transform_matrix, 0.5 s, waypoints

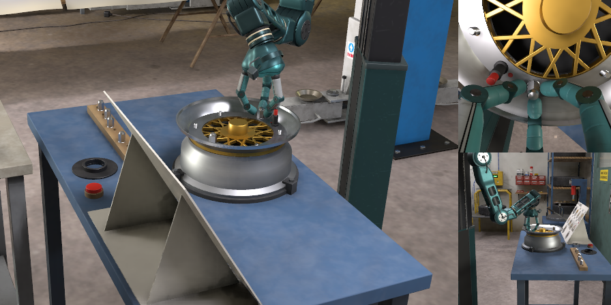R 206 350 128, -1 -1 -100, 70 -71 0, 17, tips 0 -21 151, 15 9 151, -11 6 150. Base. Camera 265 2001 813, 1 -90 -44, -100 -3 4
matrix: 0.713 0.701 -0.007 0.206 0.701 -0.713 -0.010 0.350 -0.012 0.002 -1.000 0.128; gripper: 0.017; thumb: 0.000 -0.021 0.151; index: 0.015 0.009 0.151; middle: -0.011 0.006 0.150
base: 0.000 0.000 0.000

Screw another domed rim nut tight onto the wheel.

matrix: 0.814 0.577 0.067 0.247 0.566 -0.814 0.135 0.347 0.133 -0.071 -0.989 0.174; gripper: 0.024; thumb: 0.000 -0.021 0.152; index: 0.018 0.011 0.152; middle: -0.018 0.010 0.152
